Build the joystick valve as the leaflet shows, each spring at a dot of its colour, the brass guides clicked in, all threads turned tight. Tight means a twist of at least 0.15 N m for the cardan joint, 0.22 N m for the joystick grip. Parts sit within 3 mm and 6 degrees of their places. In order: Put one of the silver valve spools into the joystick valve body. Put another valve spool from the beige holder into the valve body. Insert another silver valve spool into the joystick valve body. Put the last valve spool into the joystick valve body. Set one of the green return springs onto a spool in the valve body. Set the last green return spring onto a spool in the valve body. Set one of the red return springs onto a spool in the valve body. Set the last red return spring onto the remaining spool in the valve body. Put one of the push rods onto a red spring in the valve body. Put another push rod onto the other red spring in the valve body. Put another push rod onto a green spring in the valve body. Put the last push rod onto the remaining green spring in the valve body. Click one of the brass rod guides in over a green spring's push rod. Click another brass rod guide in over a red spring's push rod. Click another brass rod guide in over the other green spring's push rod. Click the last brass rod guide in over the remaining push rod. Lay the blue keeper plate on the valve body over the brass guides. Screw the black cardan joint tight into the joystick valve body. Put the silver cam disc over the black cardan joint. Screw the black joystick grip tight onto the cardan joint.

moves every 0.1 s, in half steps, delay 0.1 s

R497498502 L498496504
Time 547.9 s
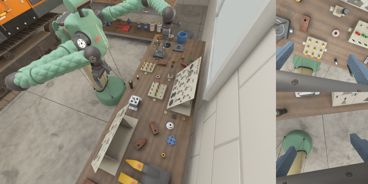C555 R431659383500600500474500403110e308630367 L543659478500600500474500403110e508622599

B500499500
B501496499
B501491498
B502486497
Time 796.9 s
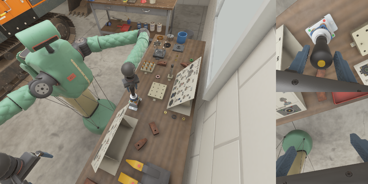C555 R377659254500600500459500409110e254633257 L475690383500600501592500539049e496656506

L497454503
L497442503
L487432507500500500526e500466492
L471424513e497450494
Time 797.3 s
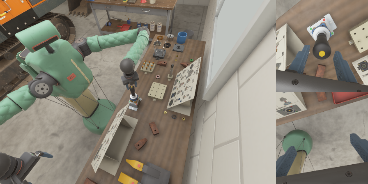C555 R377659254500600500459500409110e254633257 L474681383500600501592500539049e496652505

L444424522e491422505
L418432532e488424508
L405438536e491444505
L405444535e494464497
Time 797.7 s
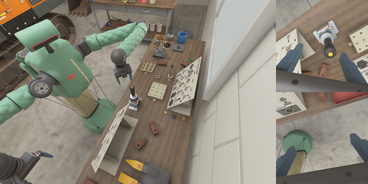C555 R377659254500600500459500409110e254632257 L462667388501600501592499539075e494638507

L419460530e496474493
L441486524
L465504515
hold
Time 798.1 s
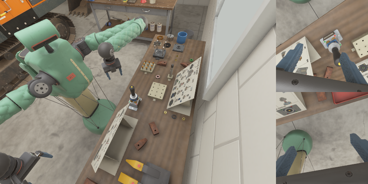C555 R377659254500600500459500409110e254632257 L447661393501600501592499539075e493631507

hold
hold
L497498503
hold
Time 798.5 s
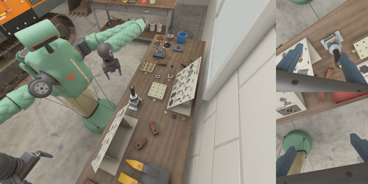C555 R377659254500600500459500409110e254632257 L446662393500600501592499539075e493631507

hold
hold
hold
L497498503
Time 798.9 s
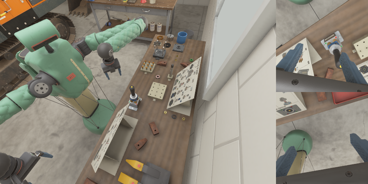C555 R377659254500600500459500409110e254632257 L446662393500600501592500539075e493632507

hold
hold
hold
hold
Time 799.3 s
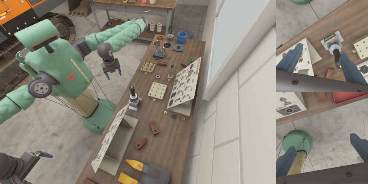C555 R377659254500600500459500409110e254632257 L446662393500600501592500539075e493632507

done
